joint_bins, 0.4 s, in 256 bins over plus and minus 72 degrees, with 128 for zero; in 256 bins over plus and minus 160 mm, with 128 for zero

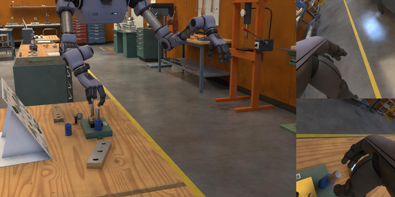R joints 30 9 71 28 -69 -33, 629 -288 159, 0 1 -100, 88 48 1, 45, tips 15 17 124, 23 77 125, 5 77 125, -11 40 66, -27 38 59. L joints 26 26 93 25 -82 1, 593 425 293, 0 0 -100, -100 0 0, 96, tips 15 12 123, 26 -105 124, 5 -106 125, -16 -106 122, -40 -102 103. Torso joints 686. Base. Camera 2120 -827 571, -85 46 -25, 48 88 -1

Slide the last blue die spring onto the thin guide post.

114 144 137 146 131 124 121 128 128 128 128 128 128 128 128 128 128 128 128 128 128 128 128 128 128 128 128 128 255 128 128 128 128 128 128 128 128 128 128 128 128 128 128 128 128 128 128 128
